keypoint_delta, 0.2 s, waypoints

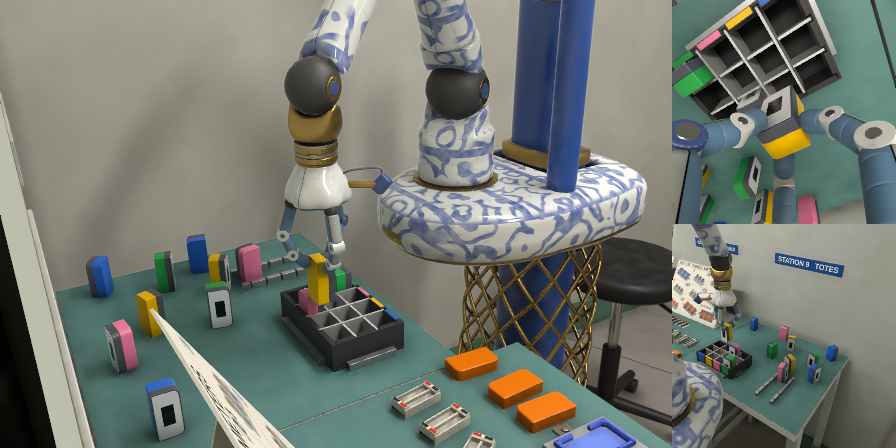R -39 406 850, -1 100 2, -54 1 -84, 29, tips 0 -23 146, 19 11 145, -20 11 145. Base. Camera 553, -2 38 92, 100 4 0

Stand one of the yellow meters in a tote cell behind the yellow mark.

R500515500492500488508500512t500511496i487493494m513489493 B500500500
